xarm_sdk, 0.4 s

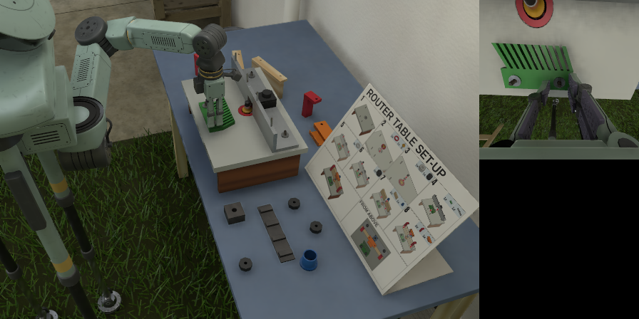R 578 118 163, -1 0 -100, 4 -100 0, 33. Base. Camera 344 -894 1030, 21 67 -71, 96 -29 1
arm.set_servo_cartesian([577.6, 118.3, 163.4, -179.9, 0.4, 2.3])
arm.set_gripper_position(231)
base.move(0.0, 0.0, 0.0)

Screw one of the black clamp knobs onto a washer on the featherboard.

arm.set_servo_cartesian([586.8, 59.7, 187.8, -179.9, 0.3, 8.0])
arm.set_gripper_position(294)
base.move(0.2, 0.2, 0.0)
